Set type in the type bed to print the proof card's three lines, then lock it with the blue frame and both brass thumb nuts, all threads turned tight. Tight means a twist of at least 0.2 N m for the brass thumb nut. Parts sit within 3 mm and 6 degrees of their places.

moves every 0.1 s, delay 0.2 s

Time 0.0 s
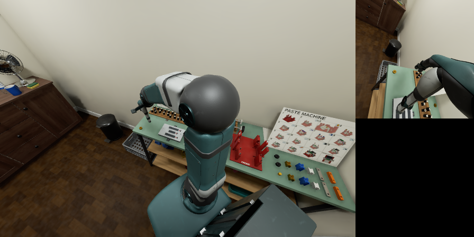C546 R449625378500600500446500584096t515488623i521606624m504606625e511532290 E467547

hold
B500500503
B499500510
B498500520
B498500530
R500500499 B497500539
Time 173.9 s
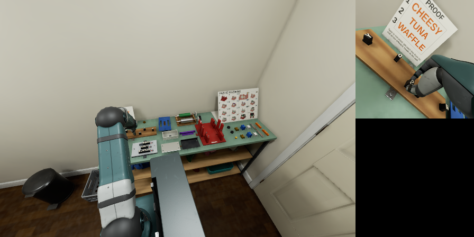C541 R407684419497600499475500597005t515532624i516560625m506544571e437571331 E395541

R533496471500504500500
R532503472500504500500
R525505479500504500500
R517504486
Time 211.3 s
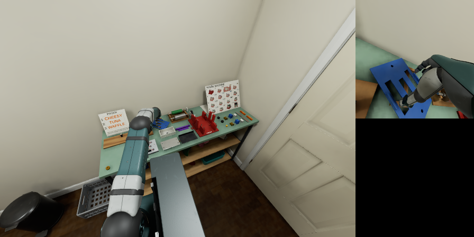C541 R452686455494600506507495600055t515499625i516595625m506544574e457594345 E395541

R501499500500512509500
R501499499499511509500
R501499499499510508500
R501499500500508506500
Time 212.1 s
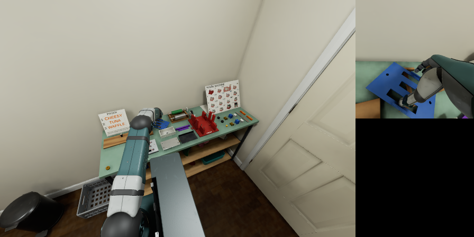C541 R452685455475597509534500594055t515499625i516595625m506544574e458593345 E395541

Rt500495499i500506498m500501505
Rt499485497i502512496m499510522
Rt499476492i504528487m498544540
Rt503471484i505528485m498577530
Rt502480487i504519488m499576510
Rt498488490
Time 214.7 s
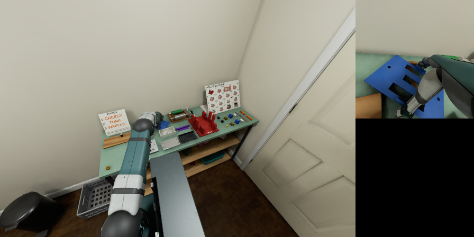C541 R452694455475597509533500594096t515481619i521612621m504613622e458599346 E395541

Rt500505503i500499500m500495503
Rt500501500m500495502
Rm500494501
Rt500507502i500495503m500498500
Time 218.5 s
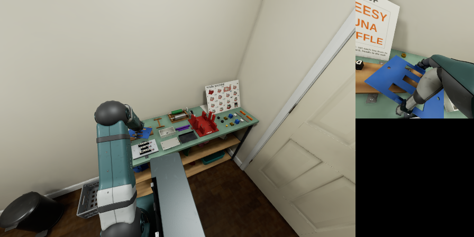C541 R415679411474597503510500600096t515485622i522611622m504608625e442561325 E395541

R461499478500492500500
R462499478500492500500
R462499478499492500500
R461499478499492500500
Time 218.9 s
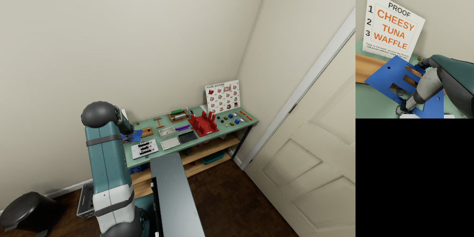C541 R399679402474597500497499600096t515485622i522611622m504608625e435560321 E395541

R461500478500492500500
R461499478500492501500
R461499478500492501500
R463499479500492500500
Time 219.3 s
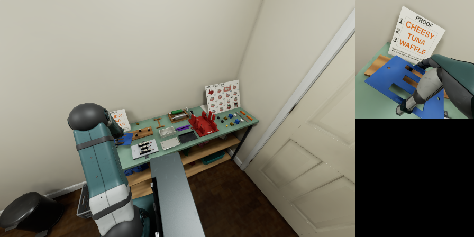C541 R382679392475597496485500599096t515485622i522611622m504608625e428560317 E395541

R466500480500493500500
R472499484500494500500
R480499488500496500500
R487499492500498500500
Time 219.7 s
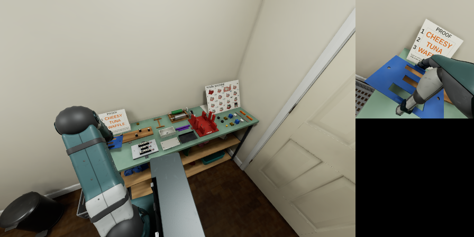C541 R367679384475597493474500596096t515485622i522611622m504608625e422560314 E395541

R494500496500499500500
hold
R500499500
hold
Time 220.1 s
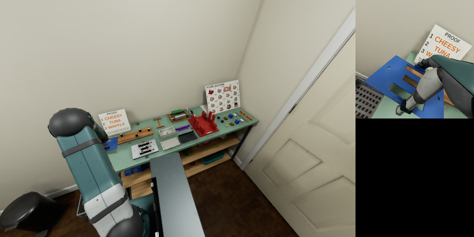C541 R362679381475597492470500595096t515485622i522611622m504608625e420560314 E395541

hold
Rt500511503i498488504m501492501 B499500500
B494500500
B485500500
B474500497
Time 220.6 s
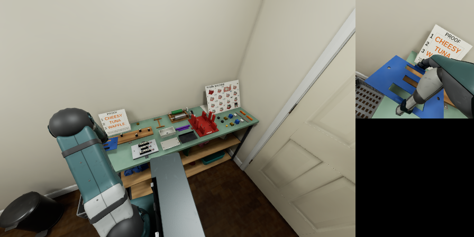C541 R363679381475597492470500596096t515484621i521610622m504607625e421560314 E395541

B463501492
B454501490
B446501492
B440502493
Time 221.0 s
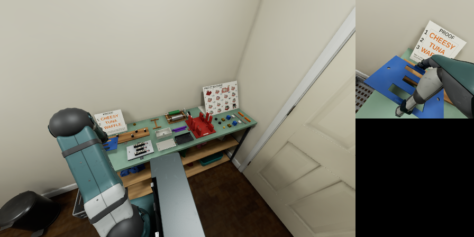C541 R363679381475597492470500596096t515483621i521610622m504607625e421560314 E395541

B437502494
B435502496
B435502498
B437502499
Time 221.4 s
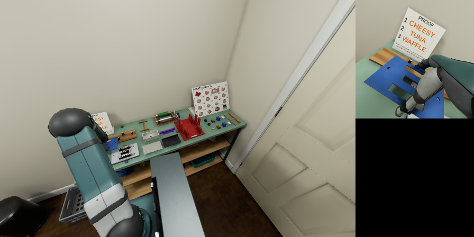C541 R363679381475597492470500596096t515483621i521610622m504607625e421560313 E395541

B440502500
B446501501
B454501503
B463501502
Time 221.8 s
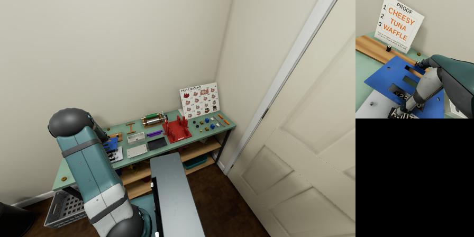C541 R362678381475597492470500596096t515483621i521610622m504607625e420560313 E395541

B472501502
B483501502
hold
hold
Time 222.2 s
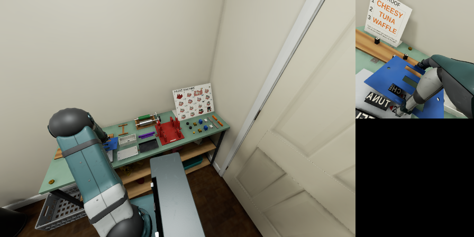C541 R362678381475597492470500596096t515483621i521610622m504607625e420560313 E395541

hold
hold
hold
hold
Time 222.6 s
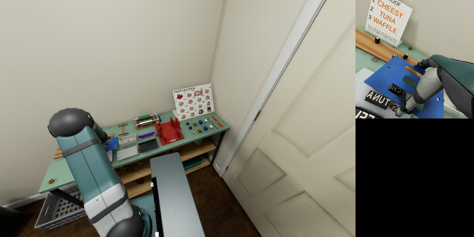C541 R362679381475597492470500596096t515483621i521610622m504607625e420560313 E395541

R499500499 B500500500
R496502493500499500500t499513503i500490503m500494501
R492504484500497500500
R487507475500496500500
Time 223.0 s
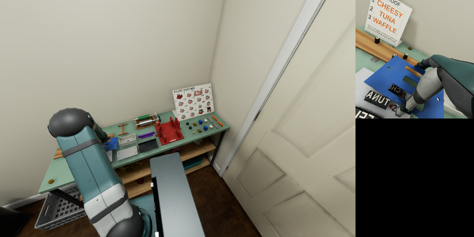C541 R362679380475597492470500595096t515483621i521610622m504607625e420560313 E395541

R484509469499495500500
R483511469499494500500
R485510474499495500500
R491511483499497500500
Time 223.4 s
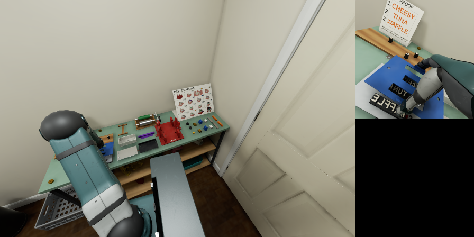C541 R355683368476596489462501593096t515485621i521610622m504607625e416561310 E395541

R496510493
R498506498
Ri499488504m500492501
hold
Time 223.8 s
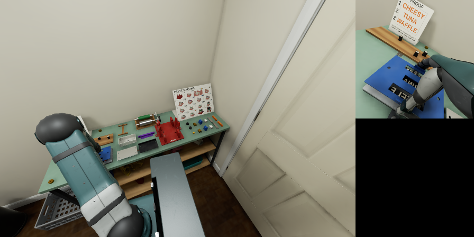C541 R353687363476596488460502592096t515485621i521610622m504607625e413563310 E395541

hold
R500500500
R500503500
R500504500
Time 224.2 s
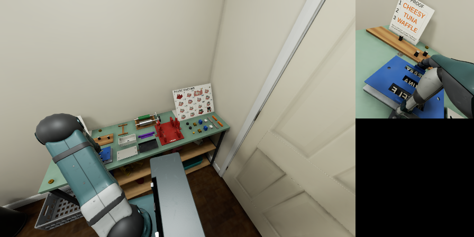C541 R353687363476596488460502592096t515485621i521611622m504607625e413563310 E395541

R500504500
R501505500
R501507500
R500499500
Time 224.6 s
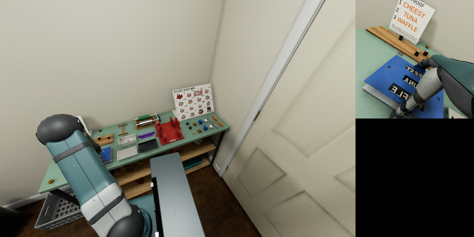C541 R353689364476596488460501592096t515485621i521611622m504607625e412564311 E395541

R500499500
hold
hold
hold
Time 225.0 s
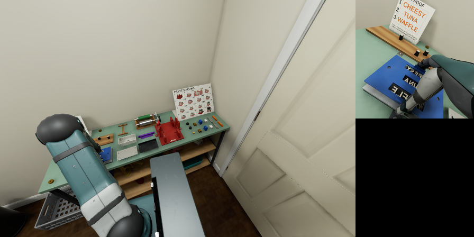C541 R353688364476596488460501592096t515485621i521611622m504607625e412564311 E395541

hold
R502498500501499500500
R502497499
R501497500t498510502m501492501
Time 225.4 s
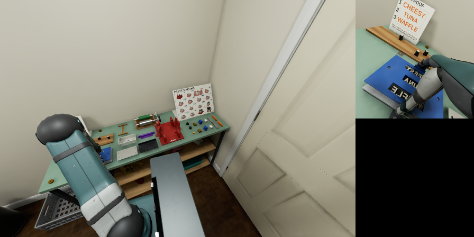C541 R353688363476596489459501591096t515485621i521611622m504607625e413563311 E395541

hold
hold
hold
hold
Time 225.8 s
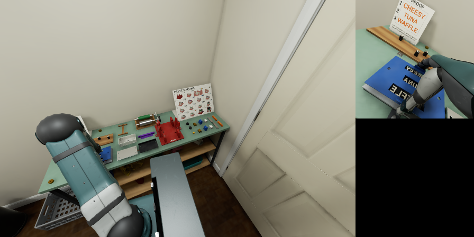C541 R353688363476597489459501591096t515485621i521611622m504607625e413563310 E395541

R500501500
R500503500
R500504500
R500504500
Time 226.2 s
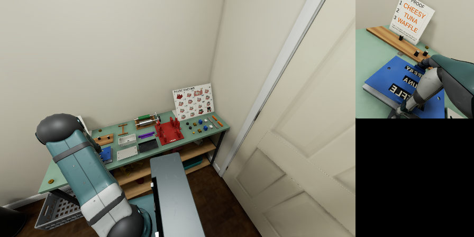C541 R353688363476597489459501591096t515485621i521611622m504607625e413564311 E395541

R500504500
R501504500
R501503500
hold
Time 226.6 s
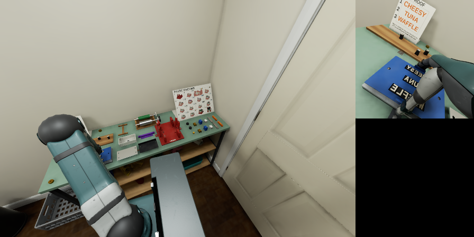C541 R353690364476597489459500591096t515485621i521611622m504607625e412565311 E395541

hold
Rt499507502i499491503m501494501
Rt500502500i500497501m500498500
Rt500499499i500501499m500501499
Rt500498498i500504498m500504498
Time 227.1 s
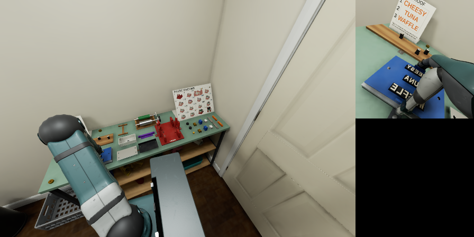C541 R353691364476597489459500591096t515484621i521610622m504607625e412565312 E395541

Rt500495497i500505497m500505497
Rt501492496i500506496m500510494
Rt498495498m500507495
Rt499498499i499502499
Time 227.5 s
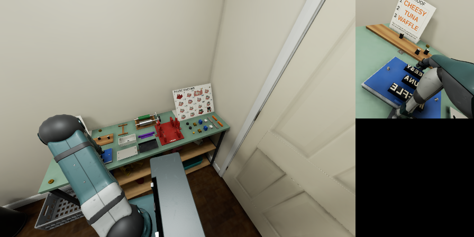C541 R353691364476597489459500591096t515481619i522615620m504612623e412565312 E395541

R500498500t500500499
R500489499500499499500t501500500i500499500
R500480499501498498500i500499500
R502479497503494496500
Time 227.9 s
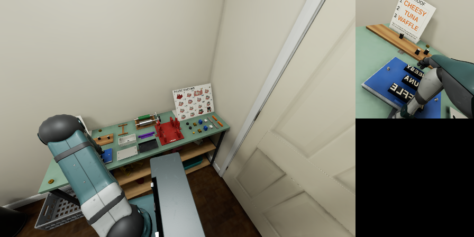C541 R354690363477597489459501591096t515477617i521618618m504618618e413564311 E395541

R504483494505489493500
R505488493506486492500
R505491494506486492500
R504492494506487492500
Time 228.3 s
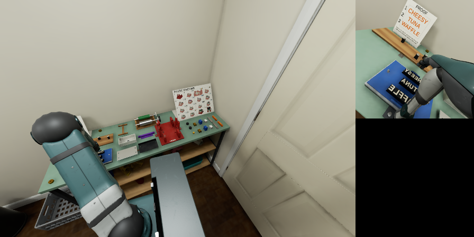C541 R355682362485599492448499586096t515477617i521617618m504618618e416558307 E395541

R504493494505488493500
R503495495504491494500
R502496497502493496500
hold
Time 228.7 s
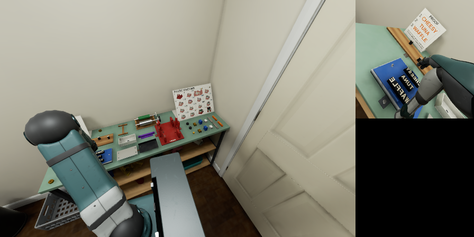C541 R357679360497600499433499574096t515477617i521617618m504618618e417555304 E395541

R500499500500499499500
R500500500500500500500
hold
hold
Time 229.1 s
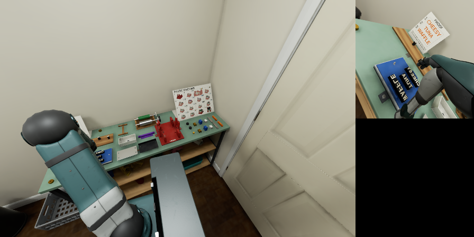C541 R358678359500600500430500571096t515477617i521617618m504618618e418555303 E395541

hold
Rt500501500i499499501m500493502
Rt500504503i497495504m500469500
Rt501508505i495491505m501436480
Rt501511506i495490505m502437459
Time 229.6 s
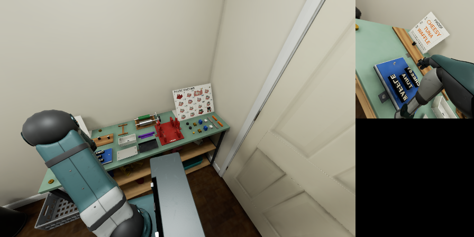C541 R358678359500600500430500571096t515478618i520616619m504607620e418555303 E395541

Rt500508503i497493503
Rm501486474
hold
Rm500499495
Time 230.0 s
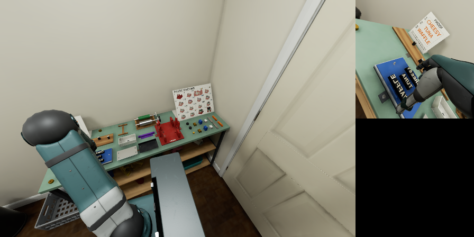C541 R358678359500600500430500571073t516488623i515607623m506545580e418555303 E395541

hold
B504500500
Rm500500499 B513500500
B526500500
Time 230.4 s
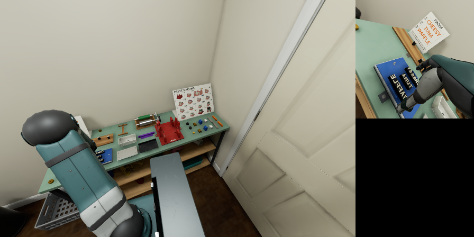C541 R358678359500600500430500571072t515488623i515606624m506544575e417555303 E395541

B539500499
B550500499
B556500499
B560500499
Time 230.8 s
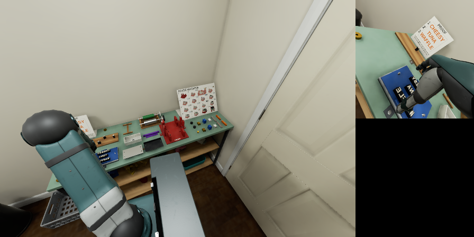C541 R358678359500600500430500571072t515488623i515606624m506544574e417555303 E395541

B561500499
B559500499
B554500500
B547500500
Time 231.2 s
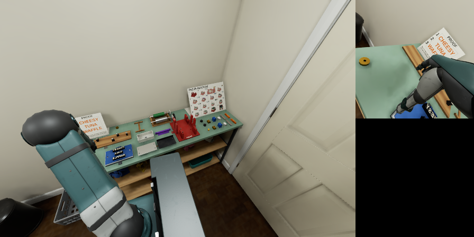C541 R358678359500600500430500571072t515488623i515606624m506544574e418555304 E395541

B537500500
B524500500
B510500500
hold
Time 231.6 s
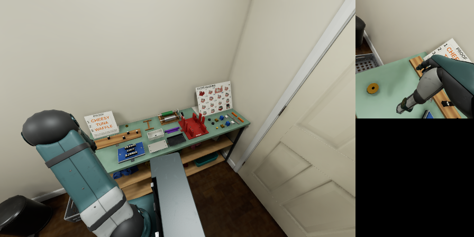C541 R358678359500600500430500571072t515488623i515606624m506544574e419555304 E395541

hold
hold
hold
hold
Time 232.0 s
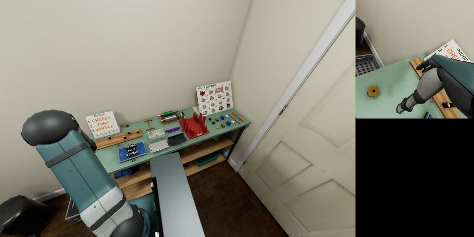C541 R358678359500600500430500571072t515488623i515606624m506544574e418555303 E395541

hold
R504505492t500508502i500496502
R508512483500499500500t500518502i500488502
R511516476500498500500
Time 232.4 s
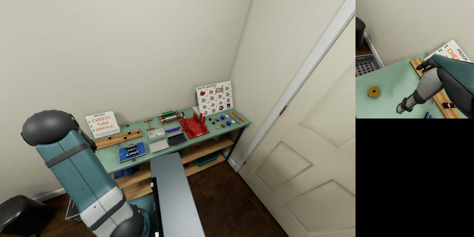C541 R359679358500600500430500571070t515489623i515605624m506544574e418554303 E395541

R512518473500498500500t500513500i500487500
R510515477500498500500t500511500i500490500
R507511484t500513500i500490500
R504506492t500514500i500489500
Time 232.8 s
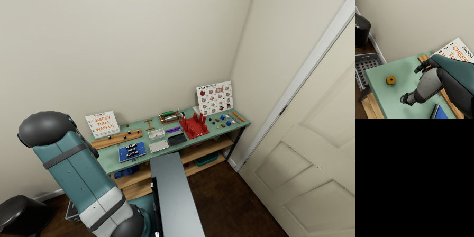C541 R363686348500600500428500569043t515508624i516588626m506544574e416555302 E395541

R501502497i500489500
Rt500502500i500489500
Rt500501500i500495500
Rt500502500i500495500
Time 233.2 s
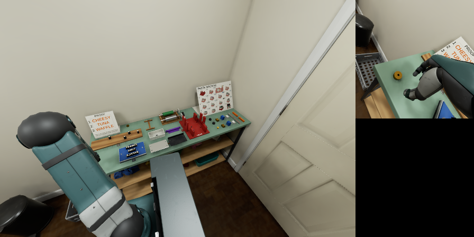C541 R364687346500600500427500569024t515520625i516575626m506544574e416555302 E395541

R496501498500499500500t500501499i500497499
R491503495500497500500t500506499i500492499m500500498
R486506492500496500500t500502500i500497500m500499500
R482509490500496500500t500505499i500495499m500500498
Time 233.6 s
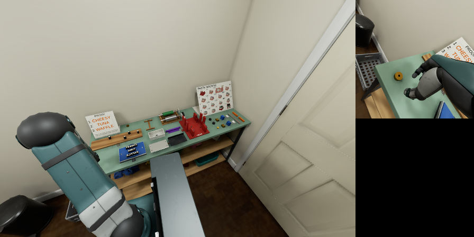C541 R362688344500600500426500567020t515522624i516570625m506544574e414556302 E395541

R484510491500496500500t500499500i500503500m500500501
R490510494
R495510497i499504501
R498509499t500499501
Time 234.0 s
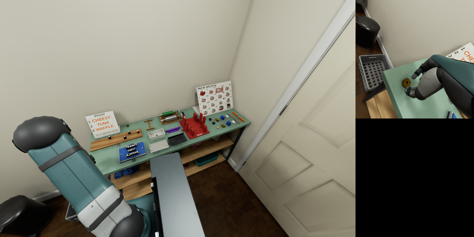C541 R357692341500600500423500563017t515524624i516569625m506543573e410559302 E395541

R500507499
hold
hold
Rt500506500i500494500
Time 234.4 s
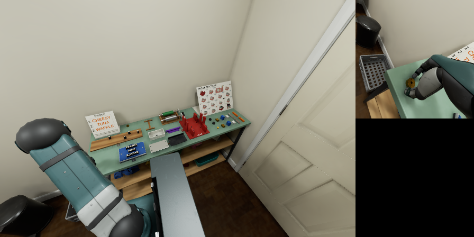C541 R356695341500600500423500563019t515523625i515571626m506543574e408562303 E395541

hold
Rt500506500i500493500
R500500500t500505500i500493500
Rt500501499i500497499
Rt500505498i501494498m500500499
